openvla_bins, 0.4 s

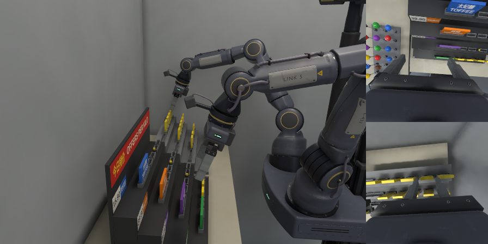R -52 -79 1487, -36 87 34, 9 -33 94, 42. L 46 106 751, -35 87 33, 9 -32 94, 107. Base. Camera 620, 2 -94 -33

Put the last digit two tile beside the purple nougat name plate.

126 135 130 128 128 128 97 128 128 128 128 128 128 248 128 128 128
